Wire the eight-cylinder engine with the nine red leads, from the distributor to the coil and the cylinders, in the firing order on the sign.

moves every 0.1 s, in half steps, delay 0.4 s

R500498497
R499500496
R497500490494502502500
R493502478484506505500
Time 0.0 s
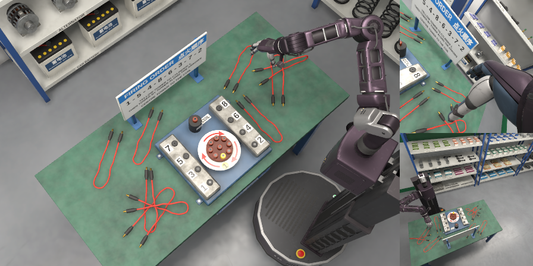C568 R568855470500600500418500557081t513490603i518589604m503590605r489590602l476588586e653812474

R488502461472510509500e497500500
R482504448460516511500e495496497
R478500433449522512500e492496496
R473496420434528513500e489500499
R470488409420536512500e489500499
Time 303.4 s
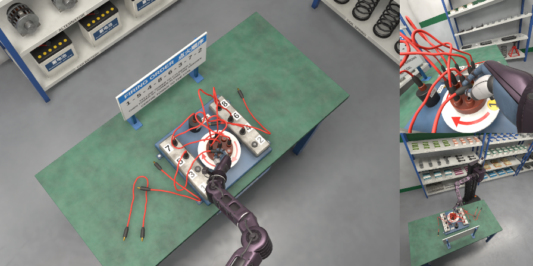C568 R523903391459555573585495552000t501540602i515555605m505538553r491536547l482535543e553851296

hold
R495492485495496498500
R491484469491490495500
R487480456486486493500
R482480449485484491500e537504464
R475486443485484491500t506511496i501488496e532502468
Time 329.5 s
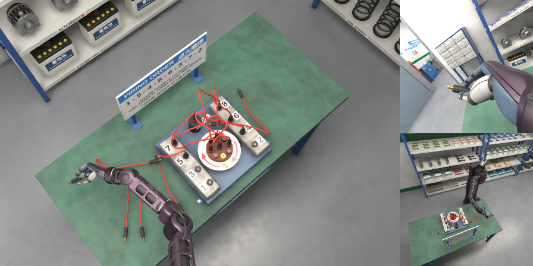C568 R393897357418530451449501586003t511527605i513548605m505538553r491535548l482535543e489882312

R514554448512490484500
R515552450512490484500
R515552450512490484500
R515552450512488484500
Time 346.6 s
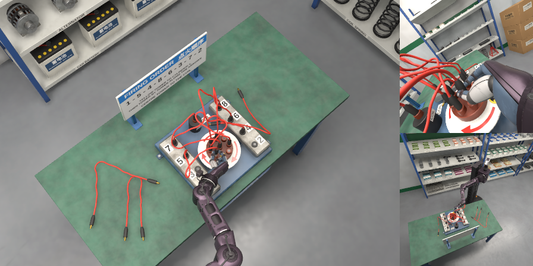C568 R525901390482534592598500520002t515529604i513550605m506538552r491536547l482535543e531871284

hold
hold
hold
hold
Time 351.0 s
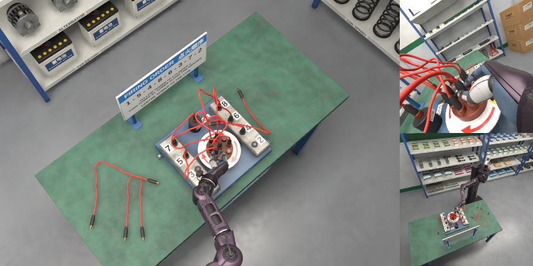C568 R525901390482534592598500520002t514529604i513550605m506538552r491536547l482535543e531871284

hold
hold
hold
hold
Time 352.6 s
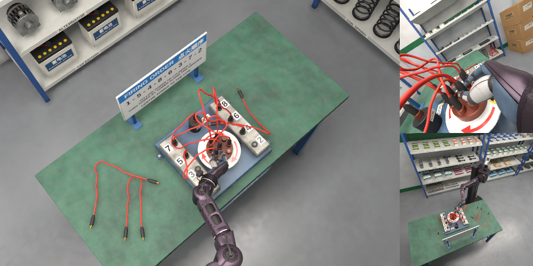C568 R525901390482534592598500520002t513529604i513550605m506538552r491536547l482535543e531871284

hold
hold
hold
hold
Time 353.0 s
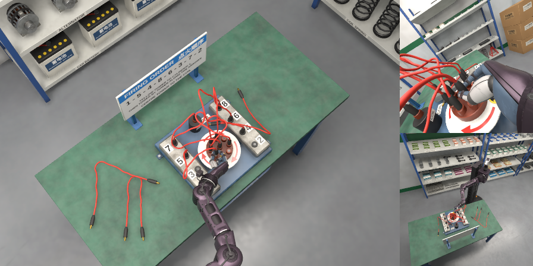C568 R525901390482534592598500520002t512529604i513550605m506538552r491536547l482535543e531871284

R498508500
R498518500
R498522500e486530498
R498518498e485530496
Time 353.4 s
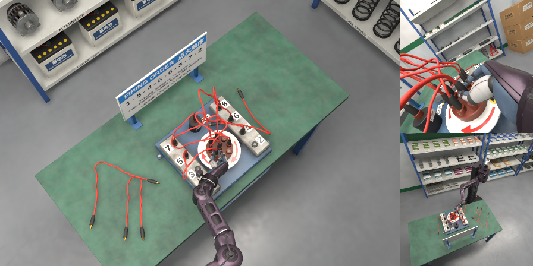C568 R525901390482534592598500520002t512529604i513550605m506538552r491536547l482535543e531871284

R498514498e487528496
R497514496e489522498
R498514498
hold
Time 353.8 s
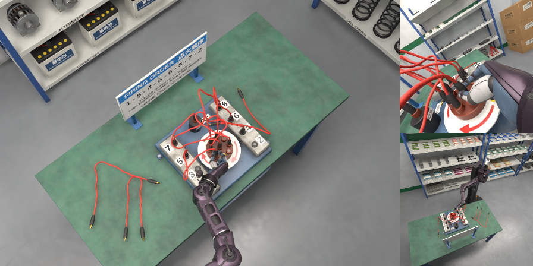C568 R525904390482534592598500520002t512529604i513550605m506538552r491536547l482535543e529875283

hold
hold
hold
hold
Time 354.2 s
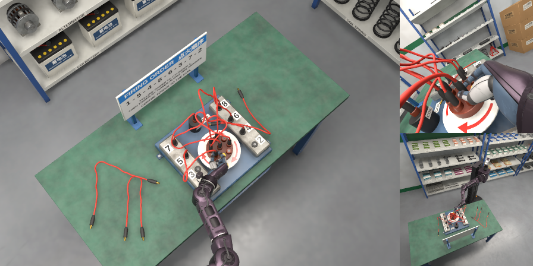C568 R524905390481534592598500520003t514529604i513550605m506538552r491536547l482535543e528878283

hold
hold
hold
R500498500491500497500
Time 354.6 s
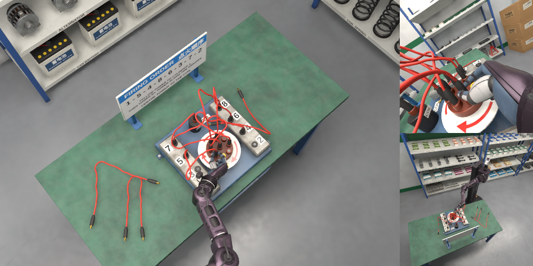C568 R524906390481534592598500520003t514529604i513550605m506538552r491536547l482535543e528878283

R500498500485500496500t503527487i505474487e501488506
R500496500475500494500t502526488i505475488e498488511
R498496500469502495500e494488513
R498496500465500493500t501525489i504477489e493482519
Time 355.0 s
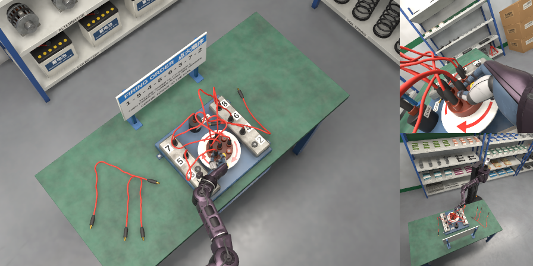C568 R525906390482535592598500520003t514529604i513550605m506538552r491536547l482535543e528877283

R498496500465500493500
R498498500465500493500t501524490
R498500500468500493500
R498506498477500494500
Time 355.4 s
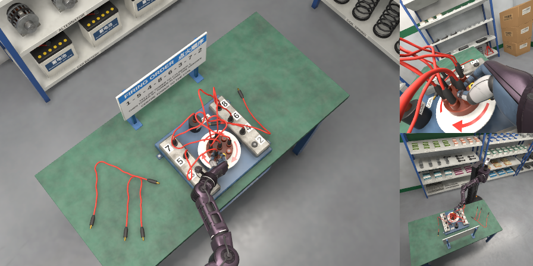C568 R525906390483552584598500520003t515529604i513550605m506538552r491536547l482535543e528874285

R498514498485500496500
R497522496
R495526497
R498526498
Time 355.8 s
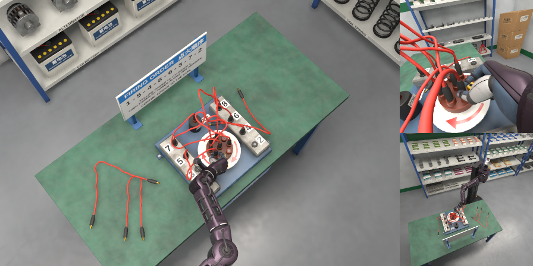C568 R524906390486568571598499520003t515528604i514550605m506538552r491536547l482535543e526869289

hold
hold
hold
R500502500
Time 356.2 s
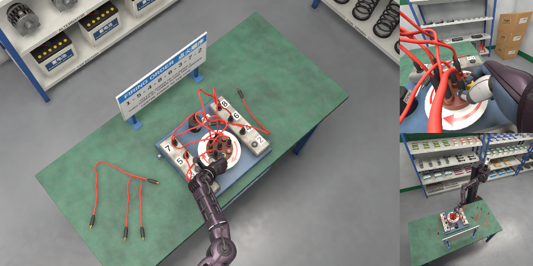C568 R524908390486570570598499520002t517529604i515551605m506538552r491536547l482535543e525869290

R502490502
R502490502
hold
hold
Rt501518493i502483493
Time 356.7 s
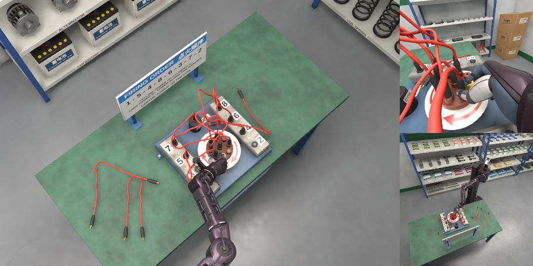C568 R524908390486570570598499520002t517529604i515551605m506538552r491536547l482535543e525868290

Rt500506498i500494498
Rt500499500i500501500
R500496498t500497500i501503500
Rt500497500i500504500
Ri500503500
hold
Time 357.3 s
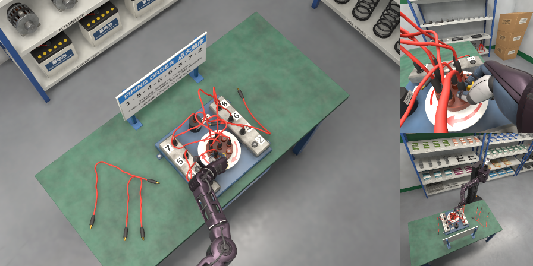C568 R525907390486571569598500520005t515527605i513551605m506538552r491536547l482535543e526868290

hold
R497496496
R499482484
R505466467m500500502r500500501l500500501
R508448450t499500500m500499505r500498503l500499503
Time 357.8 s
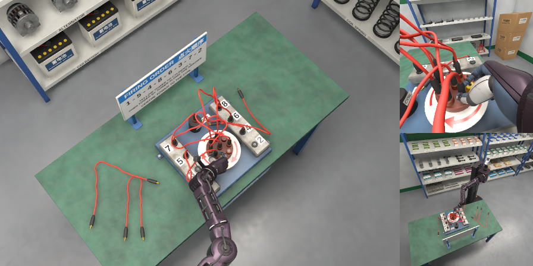C568 R525907390486571569598500520010t515523605i514554605m506538552r491536547l482535543e526868290

R513434441t498496500i499504500r500499503
R520420444m500500505r500499505l501499504
R529410451m500500505r500499504l500500503e541460463
R540400461m500500505r500499504e540430469
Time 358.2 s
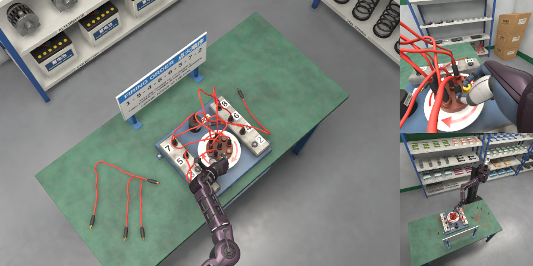C568 R526902385486571569598500520010t514523605i514555605m506537554r491536548l481535544e531867285

R548394470m500499503l500500501e538400470
R551388476m499500502r500500502l500500501e530402471
R551384480e521424477
R551386480
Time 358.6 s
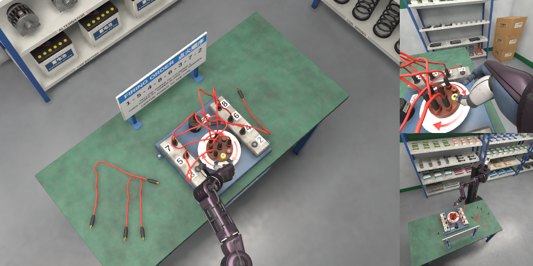C568 R532885376486571569598500520015t513520605i513559605m506536561r491534553l481534548e539860277

R550394482l501500501
R544412483
R530432487
R517460491l500499501
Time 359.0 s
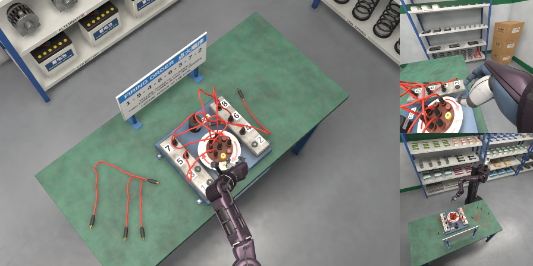C568 R542864372486571569598500520015t513520605i513559605m505536562r491534555l481534549e544844272

hold
hold
hold
hold
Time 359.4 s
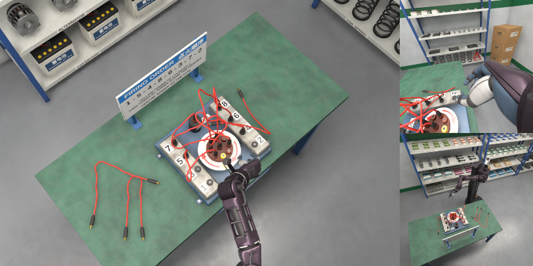C568 R549850369486571569598500520015t513520605i513559605m505536563r491534555l482534550e545839270

hold
R496500499
hold
hold
R496500499
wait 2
B498497498
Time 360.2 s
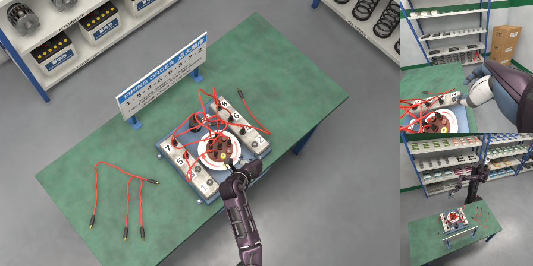C568 R549850369486571569598500520015t513520605i513559605m505536563r491534556l482533550e545839270

B493490493
B486479485
B478468477
B471459471
B466452466
B462448462
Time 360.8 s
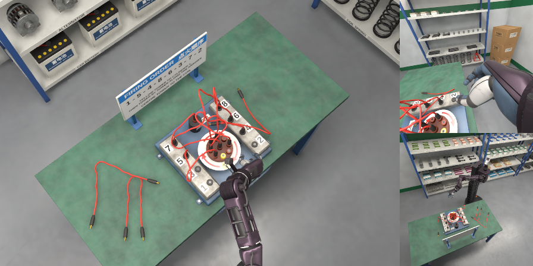C568 R552850370487571570598499519015t513520605i513559605m505536563r491534556l482533550e550839271

B461446461
B461447462
R495496497 B464449464
B468455467
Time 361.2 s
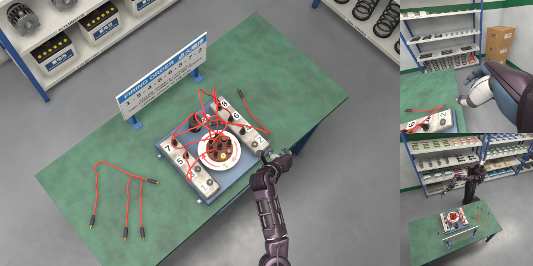C568 R586851376493571570599500510015t513520605i513559605m505536563r491534556l482533550e576839277

B474463473
B480472479
B488483488
B495493495
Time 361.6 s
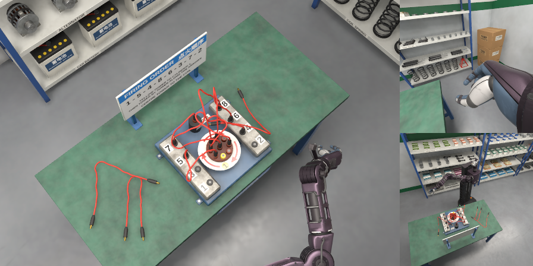C568 R628851378500571571600500500015t513520605i513559605m505536563r491534556l482533550e606839281

hold
hold
hold
hold
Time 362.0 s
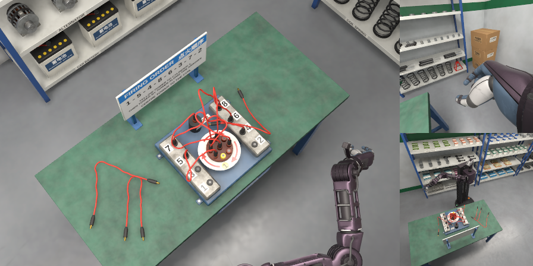C568 R647851378504571571600500494015t513520605i513559605m505536563r491534556l482533550e618838282

hold
hold
hold
E504500
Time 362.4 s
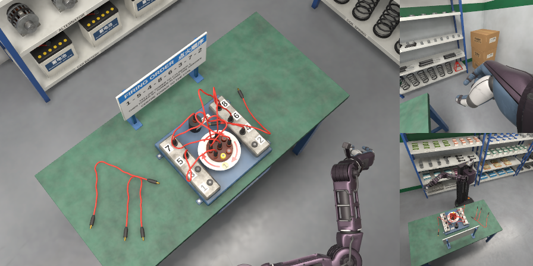C568 R646850378504571571600500494015t513520605i513559605m505536563r491534556l482533550e617839282

E522500
E553500
E588500
E617500
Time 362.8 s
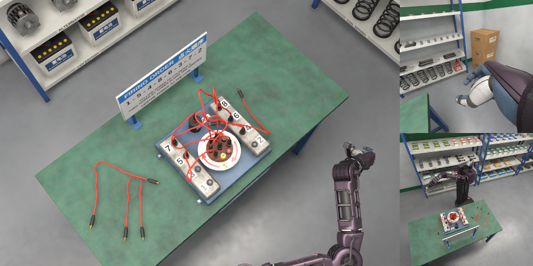C568 R647850378504571571600500494015t513520605i513559605m505536563r491534556l482533550e617839282

E631499
E629499
E610499
E576500
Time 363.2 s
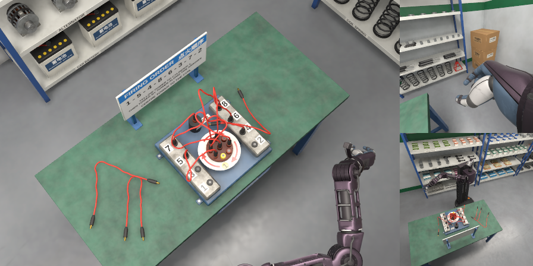C568 R647850378504571571600500494015t513520605i513559605m505536563r491534556l482533550e617839282

hold
hold
hold
hold
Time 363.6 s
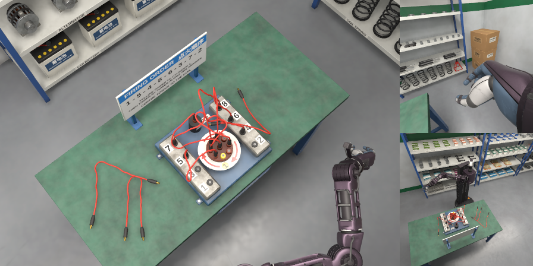C568 R647850378504571571600500494015t513520605i513559605m505536563r491534556l482533550e617839282

hold
hold
R494496499500498500500
R475486498500492500500
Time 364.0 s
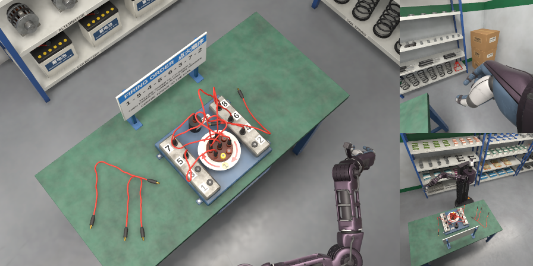C568 R647850378504571571600500494015t513520605i513559605m505536563r491534556l482533550e617839282

R451472496500482500500
R417454494500470500500
R394442492500460500500
R381434491503454499500
R377432491502452501500
R376430493502452501500
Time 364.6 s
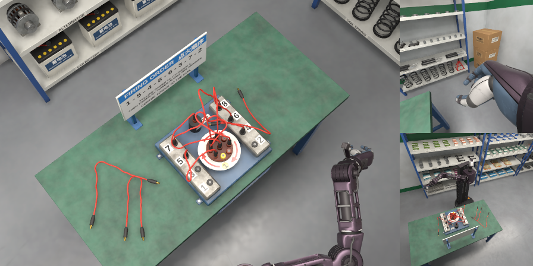C568 R641847377499571571600500502015t513520605i513559605m505536563r491534556l482533550e618837280

R374430492500452500500
R376430493500452500500e492466514
R373430494500450500500e489452510
R373432494502450501500e486452518
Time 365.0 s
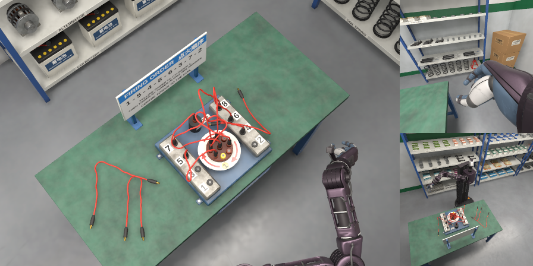C568 R619835376479570568595500530015t513520605i513559605m505536563r491534556l482533550e617834278

R370434492501450503500e484464532
R370438492501450503500e482476545
R367444493501448503500e478464539
R364454490502448501500e478466539
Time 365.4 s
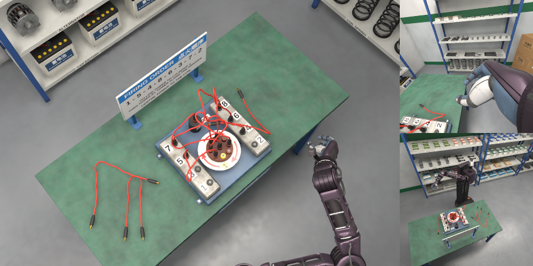C568 R595822374459570558582499558015t513520605i513559605m505536563r491534556l482533550e615826280

R362464487501446503500e476476549
R359476483501444503500e476492559
R359490483501444503500e474488554
R359506481501444503500e474494554
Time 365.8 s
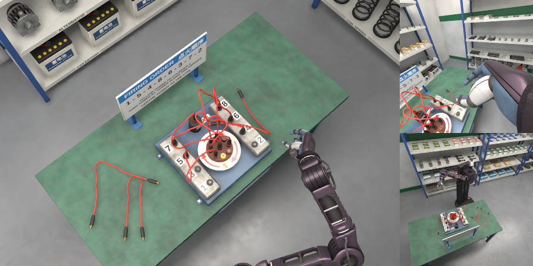C568 R571811372442570542559500581015t513520605i513559605m505536563r491534556l482533550e612819287

R361520478499444502500
R365534475499444502500
R373542476499448502500
R396542478501458503500e470540568
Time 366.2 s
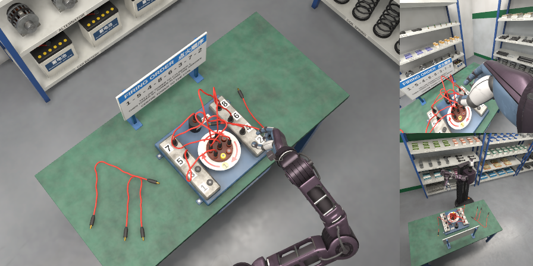C568 R545808368431569520528500596015t513520605i513559605m505536563r491534556l482533550e607816297

R423534481501470503500
R457518488501484503500
hold
R496500498500498500500
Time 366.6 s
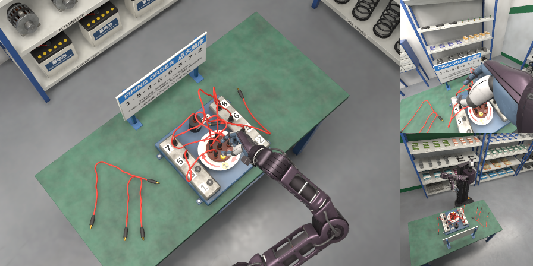C568 R520814363428569495493500600015t513520605i513559605m505536563r491534556l482533550e601821310

hold
hold
hold
Re504488491
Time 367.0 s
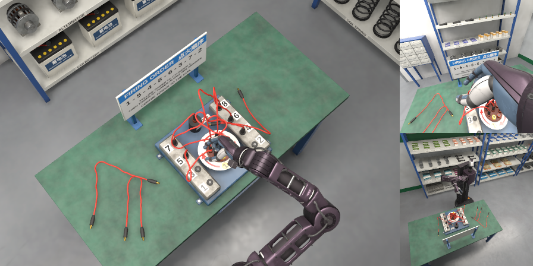C568 R513818360428568488483500599015t513520605i513559605m505536563r491534556l482533550e599824313

Re508464473
Re508444458
Re502434451
Re497434453
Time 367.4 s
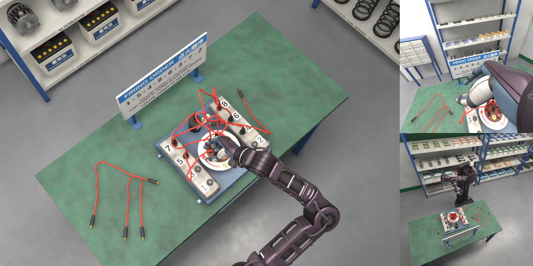C568 R513818361428568487483500598015t513520605i513559605m505536563r491534556l482533550e599823313

Re496452465
hold
hold
hold
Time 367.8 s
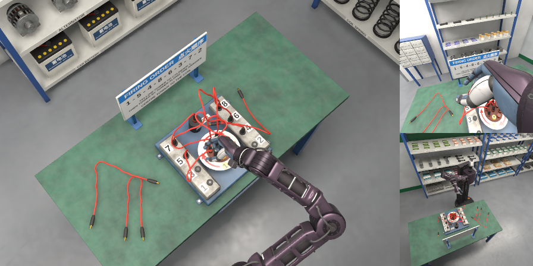C568 R513818361428568487483500598015t513520605i513559605m505536563r491534556l482533550e600812305

R479514493500492500500
R456532485500482500500
R426556478498470499500
R410574475498464499500
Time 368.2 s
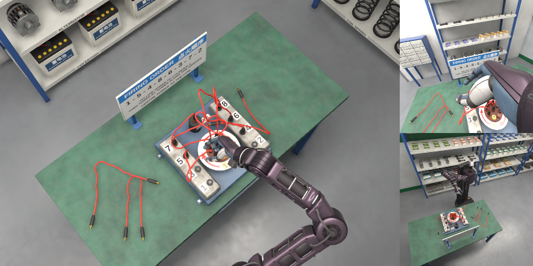C568 R513818361428568487483500598015t513520605i513559605m505536563r491534556l482533550e600808302

R404588470500462500500
R403596468499460502500
R408598466499462502500
R412602465499462502500
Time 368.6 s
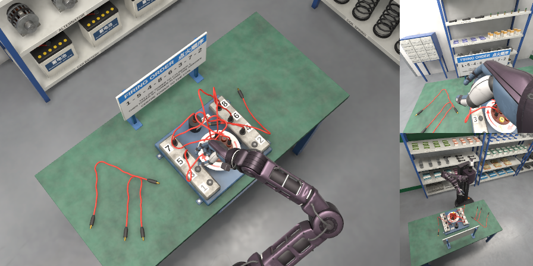C568 R502826357431568475467501594015t513520605i513559605m505536563r491534556l482533550e596813311

R416604467500464500500
R417606465500466500500
R421608467500468500500
R421610467499468502500
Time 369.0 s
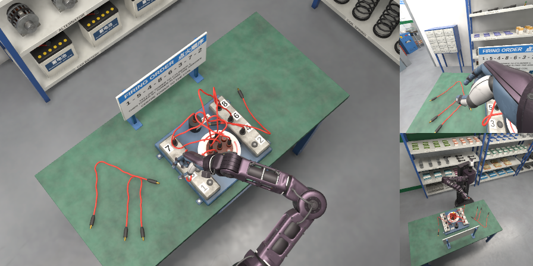C568 R485845350439568458444500583015t513520605i513559605m505536563r491534556l482533550e588825325

R421608467499466502500
R418608463500466500500
R419608462500466500500
R420608462500466500500
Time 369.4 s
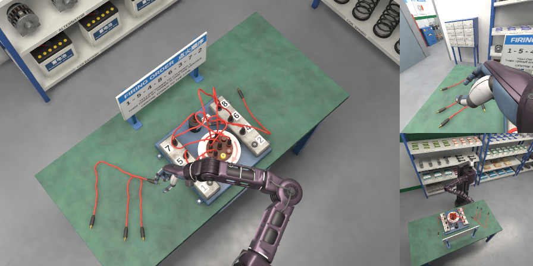C568 R471866344450567446427501568015t513520605i513559605m505536563r491534556l482533550e574852336

R421608465500468500500
R423608466500468500500
R421608465500468500500
R424610464500466500500
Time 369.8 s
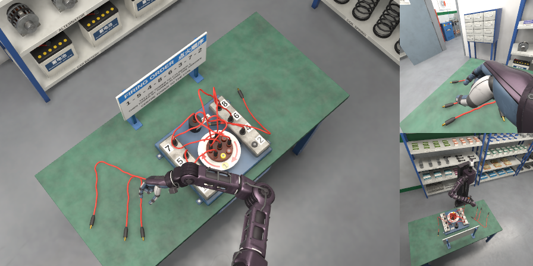C568 R456887337463567435413501550015t513520605i513559605m505536563r491534556l482533550e556874337

R430612465502464501500
R444610464502462501500
R465594469502464501500
R486568476500472500500
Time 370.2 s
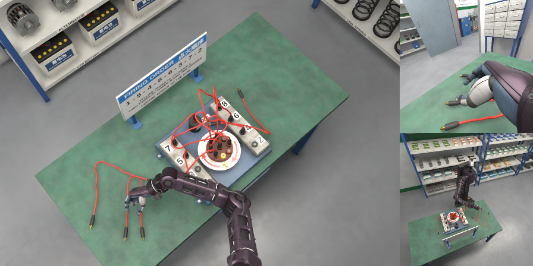C568 R442907330478566428404501530015t513520605i513559605m505536563r491534556l482533550e535887331

R499538488502484501500
hold
hold
R501498498
